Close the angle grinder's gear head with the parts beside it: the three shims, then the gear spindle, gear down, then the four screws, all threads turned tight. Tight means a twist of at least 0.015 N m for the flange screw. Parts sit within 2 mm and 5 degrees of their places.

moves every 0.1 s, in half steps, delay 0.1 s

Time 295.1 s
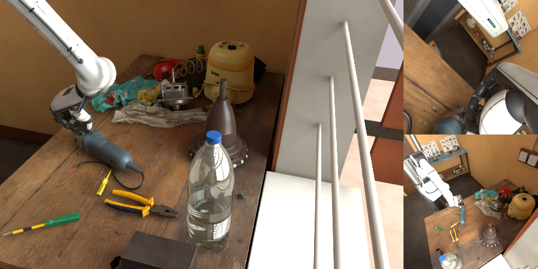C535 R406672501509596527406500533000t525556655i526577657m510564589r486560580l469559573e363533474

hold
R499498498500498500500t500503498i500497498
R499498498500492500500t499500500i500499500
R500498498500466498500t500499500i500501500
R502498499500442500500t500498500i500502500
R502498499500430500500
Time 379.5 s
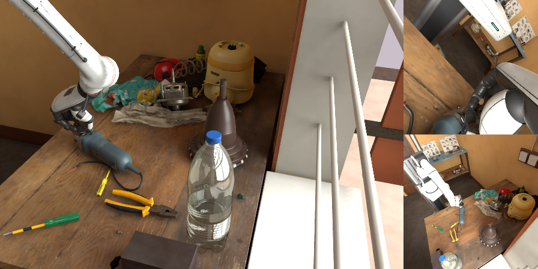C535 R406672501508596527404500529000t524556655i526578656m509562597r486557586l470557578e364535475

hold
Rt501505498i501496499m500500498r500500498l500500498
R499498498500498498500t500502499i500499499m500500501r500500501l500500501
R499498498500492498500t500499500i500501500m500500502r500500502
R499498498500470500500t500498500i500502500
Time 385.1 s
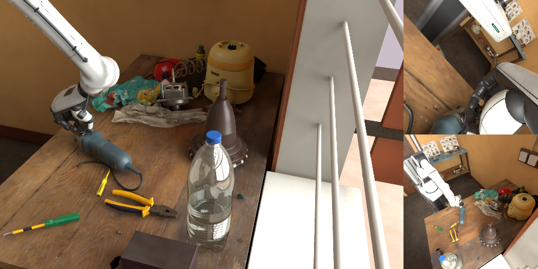C535 R406672501507596528403500525000t524555655i526577657m509561593r486558583l469558575e365535475

Rt500502499i500499499m500501500r500501500l501500500
R498498500500498500500t499500500i500500499m500499502r500499502l500500502
R498498500500482500500t500499500i500501500m500499502
R499498498500456498500t500498500i500502500
R500500500500440500500i500503500m500500502r500500502l500499501
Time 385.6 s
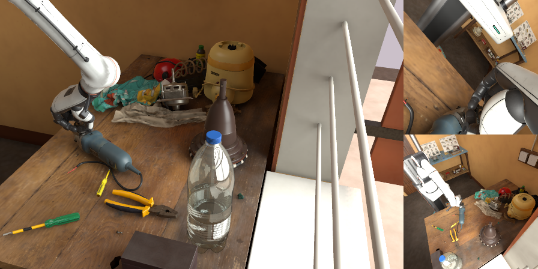C535 R406672501504596529401500515000t524555655i526578656m509561594r486557584l469559576e366536477

R502500500500434502500m500501505r500499503l501497504
R502500500500434500500m500501506l501498505
R502500500500432500500m499501506r500500503l501499505
R500500500498448500500m499501505r500500503l501499503
Rm500500503r500500503l500500503
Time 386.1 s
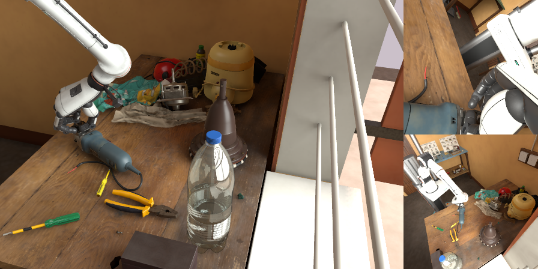C535 R406672501487595527410501456000t524553655i526581656m509562601r486557588l470556582e368540486

R498500500498494500500t501500500m500500503r500500503l500500502
Rr500500503
Rm500500502
R498498500t500505500i500495500r499501502
R498498500500502500500l500500501
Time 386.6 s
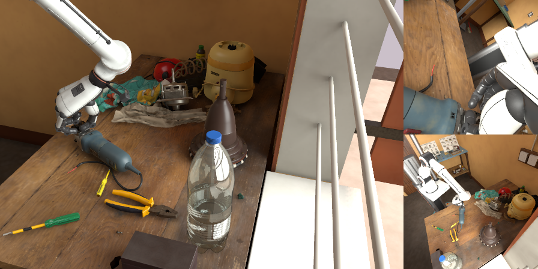C535 R406672501486596525413500450000t525554655i526581656m509562605r486556593l470556584e368540487

R498498500500518500500i500495500
R496498499500544500500t500500499i500499499
R494500499500562500500t500503498i501497498m500500498r500500498l501500498
R494500499500566500500t501505497i501495497m500499495r500500496l501501496
R496498499500566500500t501506497r500500496
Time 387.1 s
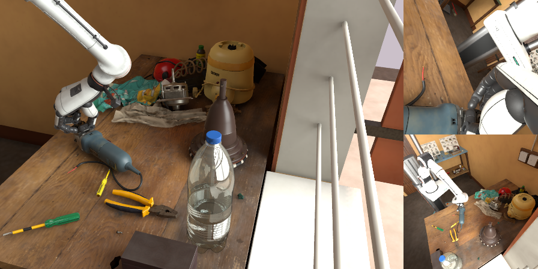C535 R406672501495596528401500483000t524556655i526578657m509562604r486557593l470556584e367538481

R496498499502568499500m500500495r500500496l501501496
R496498499502554499500m500500495r500500496l501501497
R497498497502526500500m500500496r500501496l501501497
Rm500500496r500501496l500501497
Ri501496498m500500496r500501496l500500497
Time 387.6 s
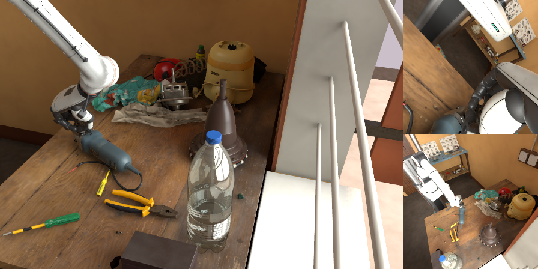C535 R406672501507596527404500526000t524556655i526577656m509561596r486558586l470558578e365535475

Rt501504498i500498499m500501496r500501496l500501497
R499498498500498498500t501502499i500499500m500500499r500500499l500500499
Rt499500500i500499500m500500503r500500502l500500502
R499498498500482500500t500499500i500501500m500500503
R500500498500456500500t500498500i500502500m500500502r500500502
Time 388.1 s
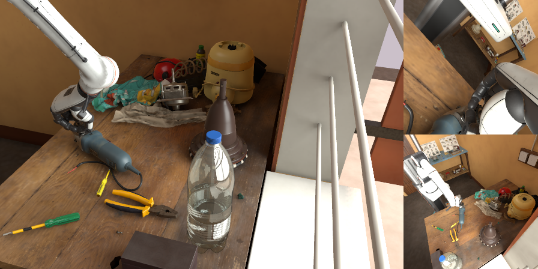C535 R406672501507596528403500524000t524556655i526577657m509561594r486558584l469558576e365535475

R502500500500438500500
R500500500500434500500m500500503r500500503l501499503
R502498500500432500500i500501500m500500507r500499506l501498504
R502500500498432501500m499500507r500499506l501498504
R501500502498446501500m499501506r500500503l500498504
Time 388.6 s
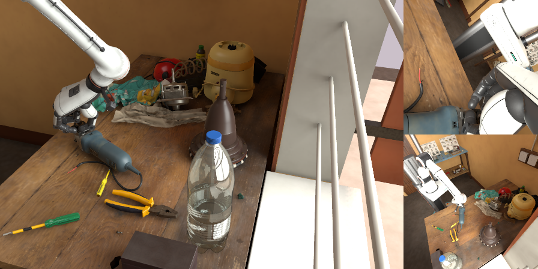C535 R406672501490595528406501466000t524554655i526580657m509561600r486557590l470557581e368540485

R500500502498476500500m500500503r500500503l500500502
Rm500500502l500500502
hold
Rt501499500
Rt500505500i500495500m500501501
R499498498500502500500t500505500
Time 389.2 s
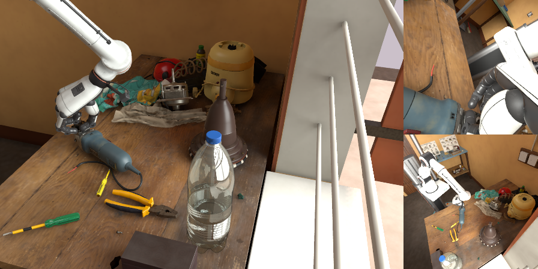C535 R406672501486596525413500450000t525554655i526580657m509561604r486557594l469556584e368540487

R499498498500518500500t500505500i501495500
R496500499500544500500t500501498i500498498
R494500499500562500500t501503497i501496497m500500497r500501497l501500498
R494500499500568498500t501506496i501495496m500499495r500500496l501501496
R496498499500566498500t501506497m500500495r500500496
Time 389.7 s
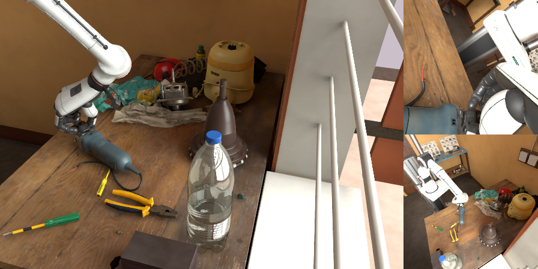C535 R406672501495596528401500484000t524555655i527577656m509562603r486557592l470556583e367538480

R496498499502568499500m500500495r499500496l501501496
R496498499502552500500m500500496r499500496l501501497
R497498497502526500500m500500496r500501496l500501497
Ri500495498m500500496r500501496l500501497
Rt501505497i500496498m500500496r500501496l500501497
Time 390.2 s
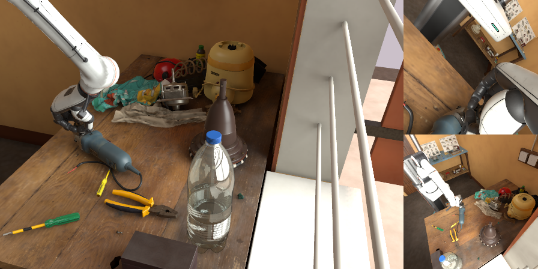C535 R406672501507596527404500527000t524555655i527577656m509562596r486558585l470558577e364535475

Rt501503498i500498499m500500496r500501496l500501497
Rm500501498r499502498l500500499
Rt500501499i500499500m500501500r500501500
R498498500500498500500t500501500i500500501m500500502r500499502l500500501
R500498498500482500500t500499500i500501500
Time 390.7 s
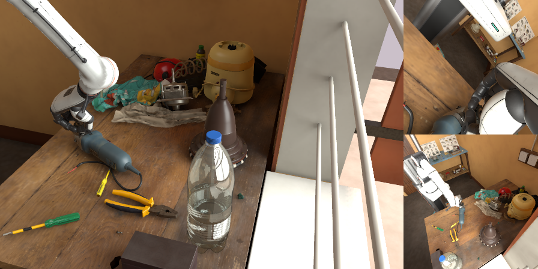C535 R406672501507596528404500527000t524555655i526577656m509563592r486559582l469559574e364535475

R500498498500458500500t500498500i500502500
R502500499500442500500i500502500m500500503r500500502l501499502
R502500500500436500500m500501505r500499503l501497504
R502500500500434500500m500501506l500499504
R500500500498436500500i499501500m499501505r500500503l500500504
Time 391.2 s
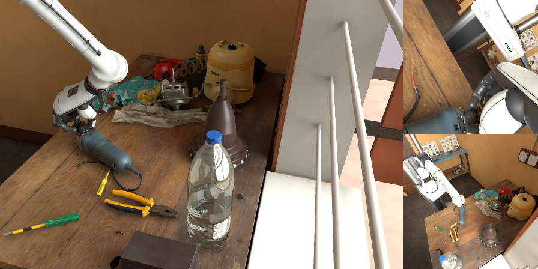C535 R406672501495595529402500482000t524553655i526579657m509563597r486557586l469556578e368539482

R500500500498450500500r500500503l500501504
R500498500498478500500m500500503r500500503l501500502
R500500498498494500500m500500503r500500503l501500502
Rm500500503r500500503l501499501
Ri500499500r500500503l500499501
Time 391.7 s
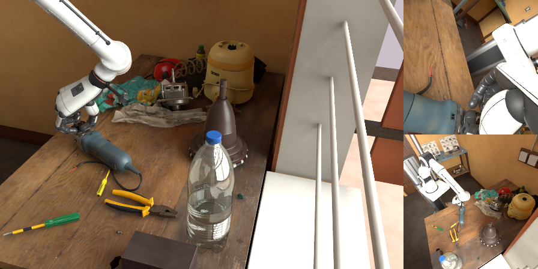C535 R406672501487596526411500454000t524553655i526581657m509563603r486557590l470557583e368540486

R498498500500502500500t500505500i501495500m500499503r500500503l500499502
hold
R496498499500518500500t500505500i500494500
R496498499500542500500t500500499i500498498
R497500497500558500500t501503497i501496497m500500497r500500498l501500498
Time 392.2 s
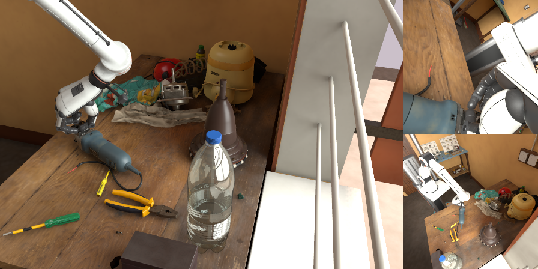C535 R406672501490596527407500464000t524556656i526577658m509561606r486557594l469556585e368539484

R496500499500562500500t501505496i501495496m500499495r500500496l501501496
R496498499502564499500t502506497r500500496
R496498499502564499500m500500495r500500496l501501496
R497498497502550499500m500500495r500500496l501501497
R499498498502522499500m500500495r500500496l500501497
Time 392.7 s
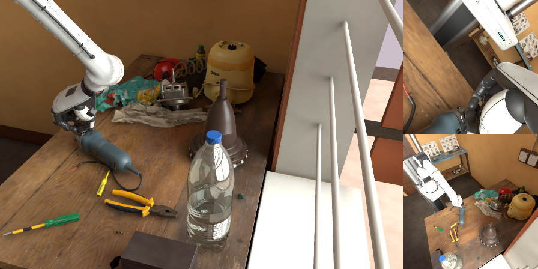C535 R406672501506596527402500522000t524555655i526577656m509561599r486557588l470557580e365535475

Rm500500496r499501496l500500497
R498498500i501495498m500500496r499501496l500501497
R498498500500500500500m500500496r500501496l500501497
hold
Rm500502498r500502497l500501497
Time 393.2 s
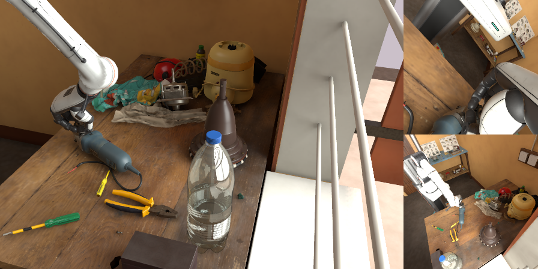C535 R406672501508596528404500528000t524555655i526577656m509561592r486558582l469559575e364534475

Rt501503498i501498499m500501500r500501500l500500499
R499498498500498500500t500500499i499500500m500499501r500499502l500500501
R499498498500482500500t500499500i500501500r500499502
R500498498502458500500t500498500i500502500
R502500500500440500500i500502500
